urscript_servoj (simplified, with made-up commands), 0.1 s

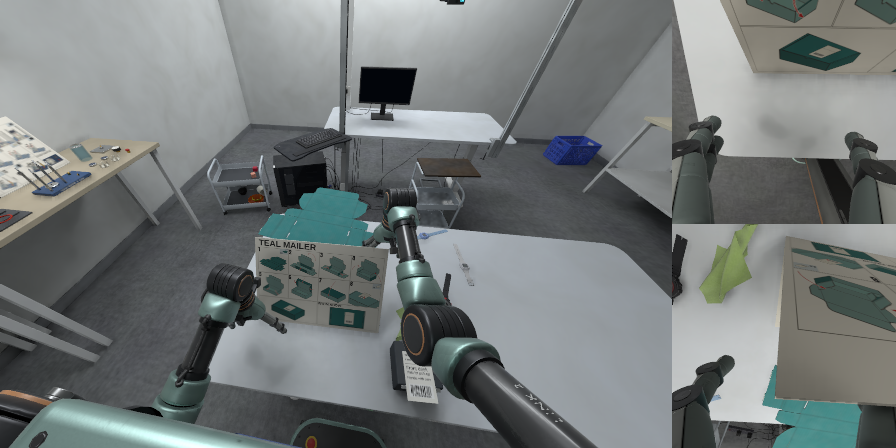R joints 44 -18 58 -10 -102 -93, 618 -63 192, 1 6 -100, -23 97 5, 106, tips 0 -63 146, 12 61 147, -12 61 147. L joints -8 13 124 14 -115 98, 354 276 133, 0 0 -100, 0 -100 0, 126, tips 0 75 145, 12 -74 147, -12 -74 147. Torso joints 777. Base. Head 9 44. Camera 134 14 792, 71 11 -70, 16 -99 0
right: servoj([0.7755, -0.3179, 1.0193, -0.1745, -1.7889, -1.6216])
right: rq_move(41)
right: set_thumb([0.000, -0.063, 0.146])
right: set_index([0.012, 0.061, 0.147])
right: set_middle([-0.012, 0.061, 0.147])
left: servoj([-0.1442, 0.2271, 2.1616, 0.2488, -2.0011, 1.7097])
left: rq_move(0)
left: set_thumb([0.000, 0.075, 0.145])
left: set_index([0.012, -0.074, 0.147])
left: set_middle([-0.012, -0.074, 0.147])
set_torso([0.777])
set_base([0.000, 0.000, 0.0000])
set_head([0.1579, 0.7706])

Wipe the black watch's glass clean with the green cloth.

right: servoj([0.6520, -0.2720, 1.1676, -0.1319, -1.7971, -1.8393])
right: rq_move(71)
right: set_thumb([0.000, -0.057, 0.146])
right: set_index([0.012, 0.050, 0.147])
right: set_middle([-0.012, 0.050, 0.147])
set_base([0.000, 0.000, 0.0002])
